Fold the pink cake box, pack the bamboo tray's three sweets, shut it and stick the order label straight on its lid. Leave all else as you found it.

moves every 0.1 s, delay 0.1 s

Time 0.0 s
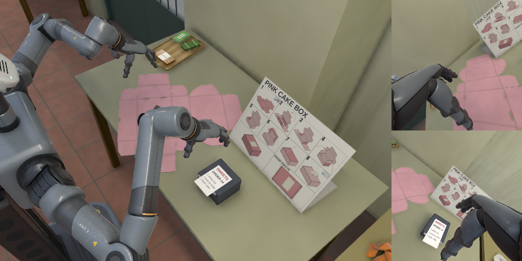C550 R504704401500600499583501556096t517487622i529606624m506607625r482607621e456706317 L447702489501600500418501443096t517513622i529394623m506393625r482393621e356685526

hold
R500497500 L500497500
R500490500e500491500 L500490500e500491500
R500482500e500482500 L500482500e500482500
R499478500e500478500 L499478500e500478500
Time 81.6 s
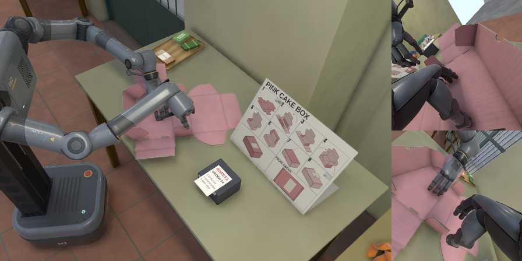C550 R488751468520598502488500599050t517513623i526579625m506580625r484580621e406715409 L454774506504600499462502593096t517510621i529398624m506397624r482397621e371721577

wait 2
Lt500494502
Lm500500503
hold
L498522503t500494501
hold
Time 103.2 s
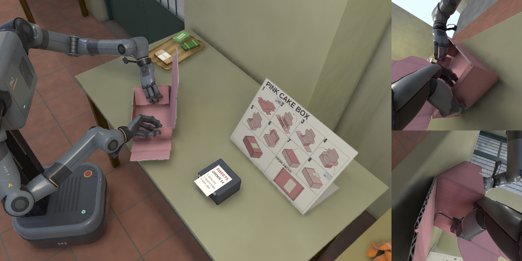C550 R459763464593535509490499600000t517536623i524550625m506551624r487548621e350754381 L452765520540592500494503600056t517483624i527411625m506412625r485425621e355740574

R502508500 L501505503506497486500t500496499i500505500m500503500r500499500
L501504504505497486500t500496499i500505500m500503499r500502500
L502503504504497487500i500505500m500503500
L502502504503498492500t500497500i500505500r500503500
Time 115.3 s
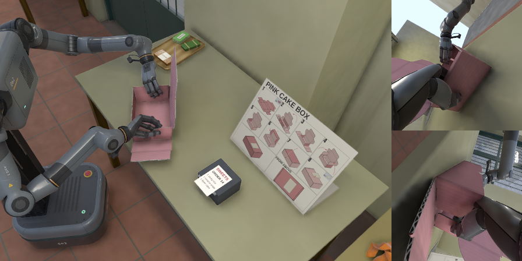C550 R459763464592537509490499600000t517536623i524550625m506551623r487548621e350753381 L453768525539589477502524597010t517459621i525432624m506433624r486434621e352740575

hold
hold
Lt506478490m500511495
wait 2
Lt503489496i500509498m500506498r500503499
Lt499500500i500499500m500501500r500501500
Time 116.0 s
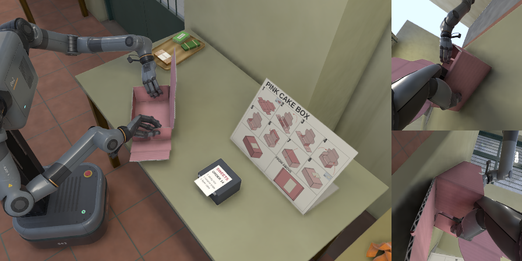C550 R458763464592537509490499600000t517536623i524550625m506551623r487548621e349753381 L453768525539589477502524597010t517459621i525432624m506433624r486434621e352740575

Lt500501500m500499500r500499500
Lt500501500i500499500m500499500r500499500
Lt500501500i500499500m500499500r500498500
Lt500502500i500499500m500498500r500498500
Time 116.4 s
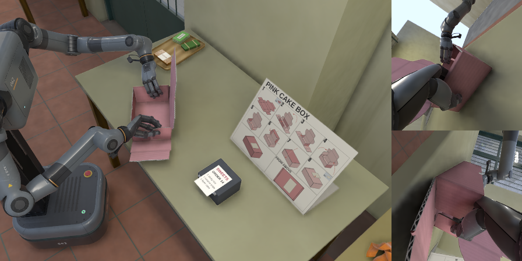C550 R458763464592537509490499600000t517536623i524550625m506551623r487548621e349753381 L452767525539589476502525597016t516462622i526429625m506430625r485431621e352740575

Lt500503500i500497499m500497499r500496499
Lt500503500m500497499
Lm500498499r500499500
Lr500501500
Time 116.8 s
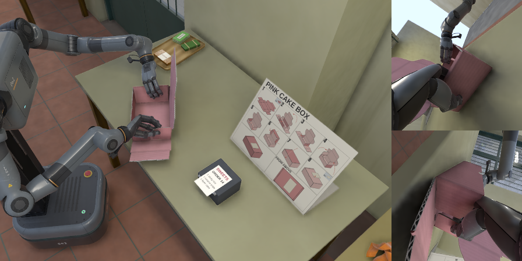C550 R458763464592537509490499600000t517536623i524550625m506551623r487548621e349753381 L453768525539589476502525597022t516464622i526425624m506427624r485428621e352741575

R499505500 L499499501503499500500t500499500m500501500
R499506500500500501500 L498498500509496498500i500502500r500501500
R499507500 L498497500514495497500
R499508500499500501500 L498496499515495497500i500503500m500502500r500501500
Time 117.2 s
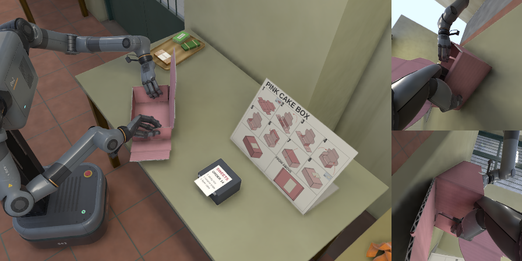C550 R458763464592538509490499600000t516536623i524550625m506551623r487548621e349753381 L452767526540590483500519598023t516465622i526424624m506426624r485428621e351740576

R499509500 L498497499512496497500
Li500504500
hold
hold
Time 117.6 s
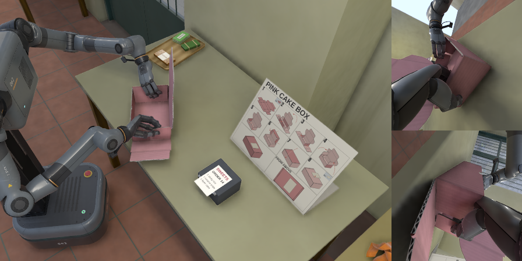C550 R458763464592538509490499600000t516536623i524550625m506551623r487548621e350753381 L451766526544590500494502600022t516464622i526425625m506427624r485429621e350738578

Li500504500
hold
Lt501505502i500501500m500503500r500502500
R500510499500500502500t505520493m500496499r500499500 L500500501497500500500t501502502m500505500r500505500
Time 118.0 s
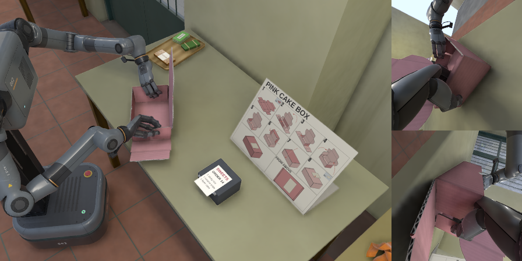C550 R458763464592539509490499600000t516536623i524550625m506551623r487548621e350753381 L451766526544590500495503600021t516464622i526426625m506427624r485429621e350738578

R501512499499500503500 L498500502495501500500i500500499m500499500
R501512500 L499500502495502500500t500498501m500499500r500500501
L501501502496502500500t500497500r500499500
L501502501496502500500t500496500i500499501
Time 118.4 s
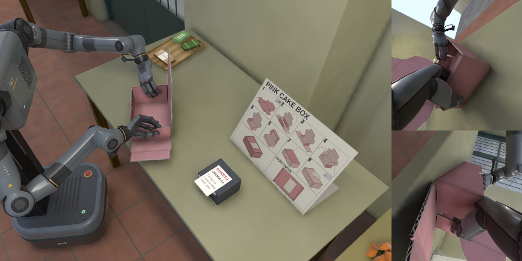C550 R457764465591540509490499599000t516536623i524550625m506551624r487547621e351753380 L450765526545589494496509600023t517466624i526425624m506427625r485431622e349739578

Rt503522491i499486494m500495498 L501501501496502500500t500495500
L501501501497501500500
Lt500496500
Lt500498499i500504499m500502499r500502499
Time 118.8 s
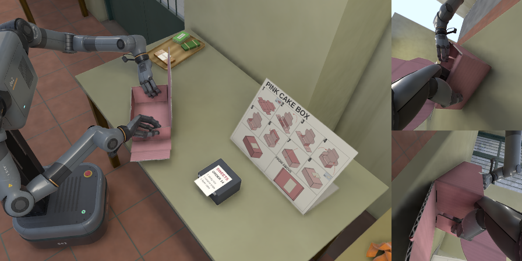C550 R457764465591541509490499599000t516537623i524550625m506551624r487547621e351753380 L450766526545589488498514599020t517461624i526423625m506426625r485430621e348740578

Lt502485494i499512498m500506499r500503499
Lt504473486i499518496m500510497r500505499
Lt505468482i498520495m500511497r500506499
R502511498500501501500 Lt505474484i499512496r500506498
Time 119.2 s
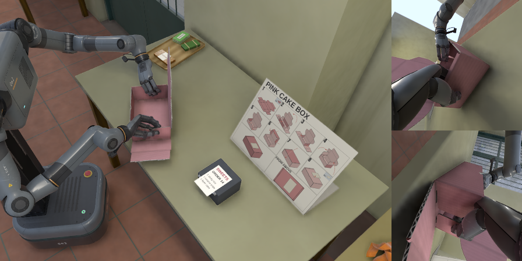C550 R457764465591541509490499599000t516537623i524551625m506551624r487547621e351753380 L450766527545589489498513599006t517454621i525433624m506432624r486432621e348740578

R502511498 Lt505474486i499513496m500508498r501507498
hold
L502501498i499513496m500507497
R502511498
L502500497501499500500
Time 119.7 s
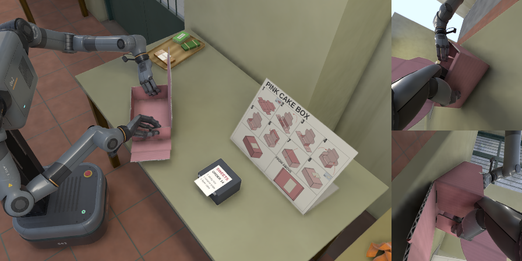C550 R457764465591541509490499600000t516537623i524551625m506551624r487547621e350753380 L450766527545589489498513599003t516453621i525433624m506433624r486433620e348740578

L501501497506496498500
L500503497511493496500
L500503496513492496500
Rr500497498 L500503496514491496500
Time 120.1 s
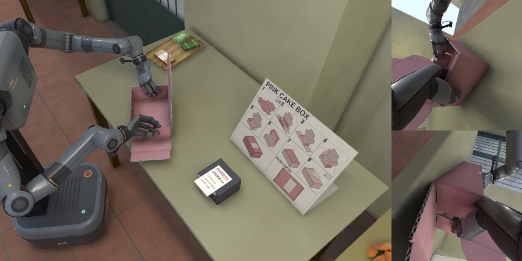C550 R457764464591541509490499600000t516537623i524551625m506551624r487548621e350753380 L450766527548588502492502600003t516453621i525434623m506433623r486433621e347739579

R502511500 L499504497514491496500
L499506498514491495500
R502511499 L499507498515491495500
L499508498514492496500t507472484i499511497
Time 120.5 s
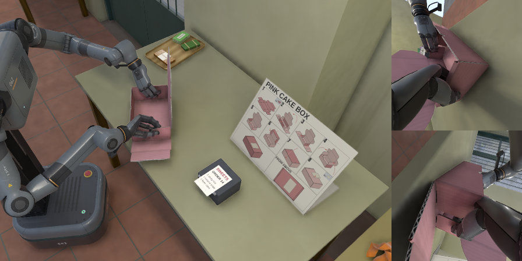C550 R457764464591541509490499600000t516537623i524550625m506551624r487548621e350753380 L450766526553581526478483596004t515454622i525434623m506433623r486434620e347740578

L500508500509495498500
L500507501504498500500
hold
Lt508471483i499510498
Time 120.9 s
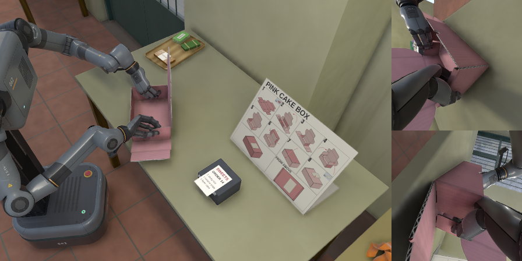C550 R457764464591541509490499600000t516537623i524550625m506551624r487548620e350753380 L450766526553576537472475593004t515455622i525435622m506434623r486434620e348741577

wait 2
L501509503496504499500t507477489i500506500m500505499r500504499
Rr500498499 L501511504491508497500t506483492i500502500m500503499
L501512504489510496500t506487494i500500501m500501500r500503499
L501513504488510496500t506490496i500499501r500503499
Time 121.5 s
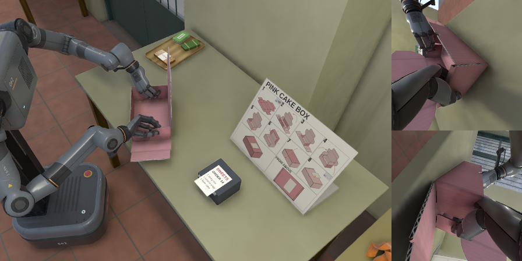C550 R457764465591541509490499600000t516537623i524550625m506551624r487548620e351753380 L450766526557577528477482596005t516455622i525434623m506434623r486434621e345741578

L501513503488509497500t505492497m500501500r500503499
R502511498 L502512501489508498500t504495498m500501500r500503499
L502512501491507499500t503496499i501500500
L502512501493507500500i500501500m499500500r500502500
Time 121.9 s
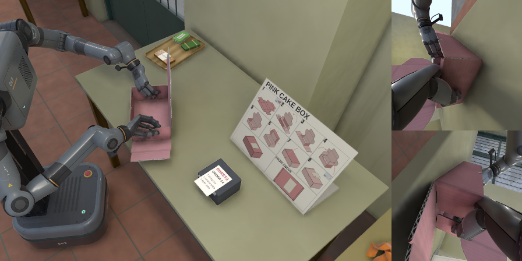C550 R457764465591541509490499600000t516537623i524550625m506551624r487548620e351753380 L450768526565576506490500600006t518455622i525433624m506433623r486434620e339739582

L503514502493507500500t503494498m500499500r500501500
L503517503492508500500t500492497
L503519503492508500500
R503511501 L503520503492508499500i500501499
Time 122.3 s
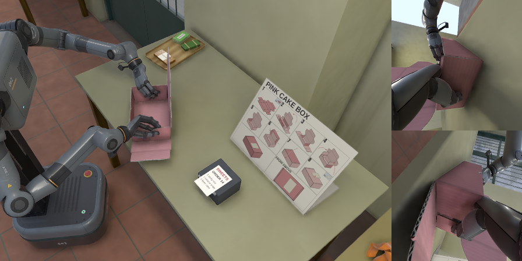C550 R457764464591541509490499600000t516537623i524550625m506551624r487548621e351753380 L450768525565576493499511599012t517460623i525432624m506432623r486434621e339738583

hold
hold
Li500502500
Lt502490497
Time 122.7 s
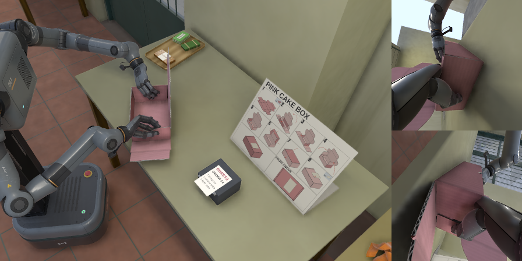C550 R457764464591541509490499600000t516537623i524550625m506551624r487548621e351753380 L450768525564576486502517599014t516461623i526431624m506432623r486434621e340738583

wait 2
Lt501495499i500501500r500501500
Lt500499500i500499500r500500501
Lt500501500m500499500r500499500
L504519504t500501500i500498500m500498500r500498500
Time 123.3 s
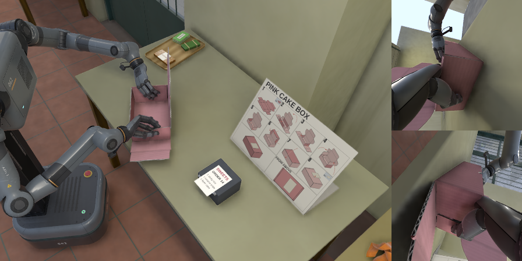C550 R457764464591541509490499600000t516537623i524550625m506551624r487548621e351753380 L450769525563576486502517599016t515463624i526430624m506431623r486434621e340738583

Lt500501499i500498500m500497500r500497499
Lt501501499i500498500m500497500r500497500
L503518505499503497500t501508500i500496500m500495501r500497500
Lt502513500i500495500m500497501r500499500
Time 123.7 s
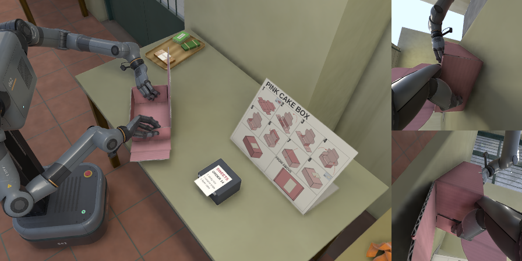C550 R457764464591541509490499600000t516537623i524550625m506551624r487548621e351753380 L450769524563576485503517598023t515466623i526426625m506428623r485430621e340738583

Lm500499501
Lt501505500i500497500m500502500
L503515506501501499500i500499500m500503500
L503510506504499503500t500499500
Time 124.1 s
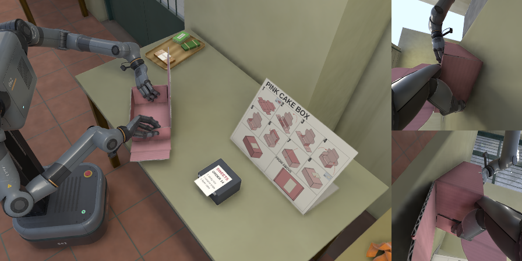C550 R457764464591541509490499600000t516537623i524550625m506551624r487548621e350753380 L450769524563576484504518598038t517478624i526421625m506426625r485430621e340738583

L503506505506498506500i500502500m500503500
R503511500 L504501503506497507500i500504500
Rm500494497r500499500 L503496501506497508500i500505500
L502492500506496509500i500505500m500502500
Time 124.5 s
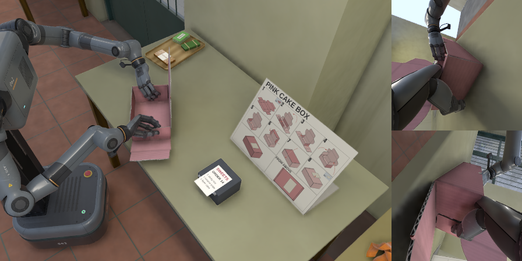C550 R457764465591541509490499600000t516537623i524550625m506551624r487547620e350753380 L450769526553584494497509600035t517477624i526424625m506428625r485429621e344735584

R503511498m500495498r500498499 L502493499505497508500i500504500
Li500504500
L502500500m500502499
Li500503500m500502499
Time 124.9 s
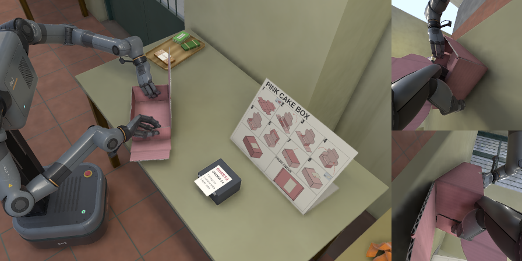C550 R457764465591541509490499600000t516537623i524550625m506551624r487548620e350753380 L450767526546589501493502600033t517477624i526427625m506428625r485430621e348732584

L502501500i500503500
hold
L502502500498500500500t500495500i500501500m500501500r500504500
L502501500496502500500m500499500
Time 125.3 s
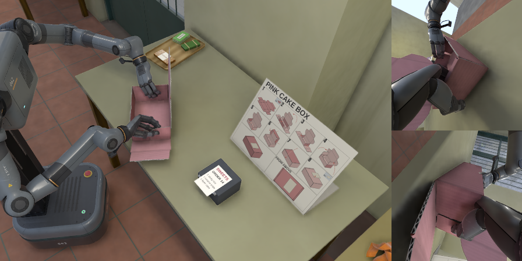C550 R457764465591541509490499600000t516537623i524550625m506551624r487548620e350753380 L450767526546589501493503600031t517477624i526429625m506429624r485430621e349732584

L502501501495503500500r500504500
R502511499 L502501501495502500500t500496500r500499500
L501502501496502500500
L501502501496502500500t500496500
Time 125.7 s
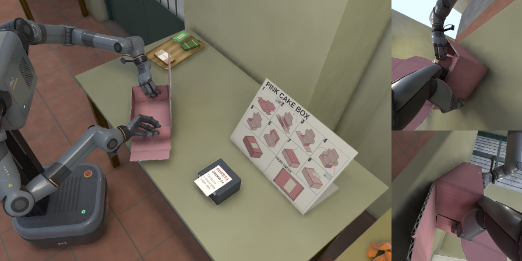C550 R457764465591541509490499600000t516537623i524550625m506551624r487548620e350753380 L450767526546588493496510599026t517471624i526428625m506428624r485431621e348733584

L502502501497501500500t500496500i500501499
hold
L501501501t500496500
Li500501500
Lt500497500i500500501
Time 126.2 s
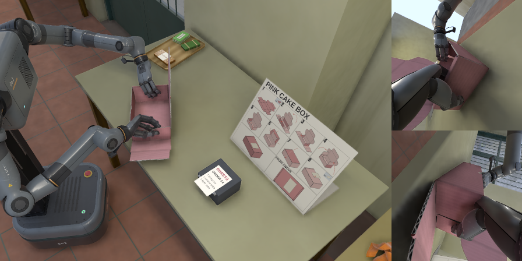C550 R457764465591541509490499600000t516537623i524550625m506551624r487548620e350753380 L450767526547588489498513599022t517466624i526427625m506428624r485431621e347733584

Lt500497500i500501500
Lt500497500i500501500
Lt500497500
Lt500497500
Lt500497500
Lt500496498i500505499m500501500
L504502498t502483492i499513497m500506498r500503499
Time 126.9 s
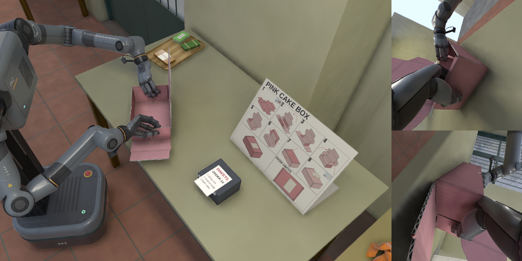C550 R457764465591541509490499600000t516537623i524550625m506551624r487548620e350753380 L450767526547588489498513599016t517460624i526427625m506428624r485430621e347733584

L506502496t504472485i498520494m500509497r500505499
L505501496t505469483i499518494m500509497
L503500496t505473485i499514496r500504499
L502500496
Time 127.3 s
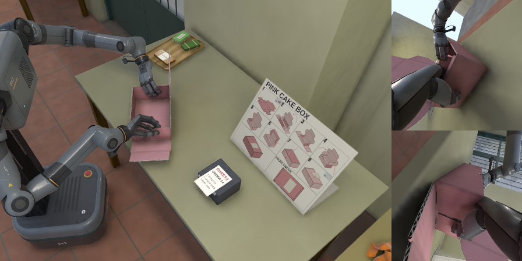C550 R457764465591541509490499600000t516537623i524551625m506551624r487547620e350753380 L451767526546588490498513599004t516454621i525435623m506433623r486432620e348733583

R502510498 L502500496r500504499
hold
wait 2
L500501496504498494500
L500502496508496488500
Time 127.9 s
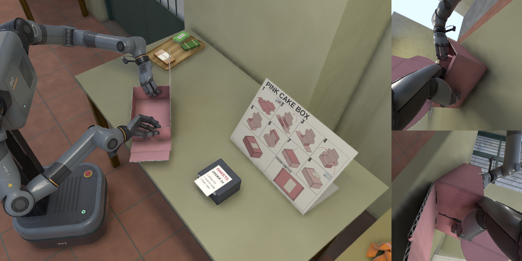C550 R457764465591541509490499600000t516537623i524551625m506551624r487547620e350753380 L451767526546588490498513599004t516454621i525435624m506433623r486433620e349733583

L499503496510496486500
R502510499 L499503497510495486500
L499504497508496488500
L499505497506497490500
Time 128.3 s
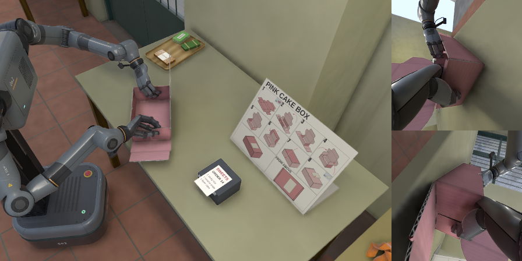C550 R457764464591541509491499600000t516537623i524551625m506551624r487547620e350753380 L451767526560580503493502600004t516454621i525435623m506434623r486433620e342735584

L500508498504498493500
L500510498502499496500t506473485i499513496r500504499
hold
hold
